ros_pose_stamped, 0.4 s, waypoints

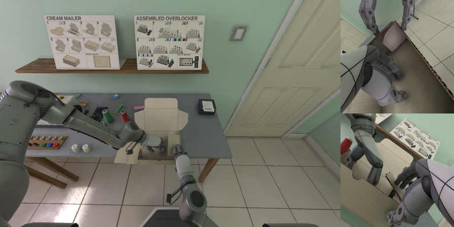R 409 -32 836, 65 11 -75, 74 12 66, 62, tips 12 12 134, 24 91 135, 6 91 135, -11 88 131. L 470 82 780, 10 -1 -100, -2 100 -2, 31, tips 15 -27 135, 24 -74 136, 6 -74 135, -11 -75 131. Base. Head 0 46. Camera 130 0 1448, 70 0 -72, 0 -100 0
right_pose: {position: {x: 0.4087, y: -0.0323, z: 0.8357}, orientation: {x: 0.608, y: 0.713, z: 0.269, w: 0.225}}
right_gripper: {position: 0.0624}
right_thumb: {thumb_x: 0.0123, thumb_y: 0.0125, thumb_z: 0.1340}
right_index: {index_x: 0.0242, index_y: 0.0912, index_z: 0.1353}
right_middle: {middle_x: 0.0064, middle_y: 0.0909, middle_z: 0.1352}
right_ring: {ring_x: -0.0111, ring_y: 0.0878, ring_z: 0.1314}
left_pose: {position: {x: 0.4700, y: 0.0825, z: 0.7798}, orientation: {x: -0.010, y: 0.999, z: -0.007, w: 0.049}}
left_gripper: {position: 0.0307}
left_thumb: {thumb_x: 0.0146, thumb_y: -0.0270, thumb_z: 0.1348}
left_index: {index_x: 0.0244, index_y: -0.0735, index_z: 0.1359}
left_middle: {middle_x: 0.0062, middle_y: -0.0743, middle_z: 0.1355}
left_ring: {ring_x: -0.0115, ring_y: -0.0748, ring_z: 0.1312}
base: {forward: 0.0000, left: 0.0000, turn_left: 0.000}
head: {pan: 0.002, tilt: 0.801}

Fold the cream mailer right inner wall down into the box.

right_pose: {position: {x: 0.4109, y: -0.0309, z: 0.8329}, orientation: {x: 0.605, y: 0.715, z: 0.268, w: 0.224}}
right_gripper: {position: 0.0462}
right_thumb: {thumb_x: 0.0114, thumb_y: 0.0197, thumb_z: 0.1336}
right_index: {index_x: 0.0250, index_y: 0.0879, index_z: 0.1354}
right_middle: {middle_x: 0.0064, middle_y: 0.0900, middle_z: 0.1352}
right_ring: {ring_x: -0.0111, ring_y: 0.0856, ring_z: 0.1314}
left_pose: {position: {x: 0.4707, y: 0.0849, z: 0.7675}, orientation: {x: -0.012, y: 0.999, z: -0.002, w: 0.050}}
left_gripper: {position: 0.0453}
left_thumb: {thumb_x: 0.0130, thumb_y: -0.0191, thumb_z: 0.1355}
left_index: {index_x: 0.0262, index_y: -0.0860, index_z: 0.1377}
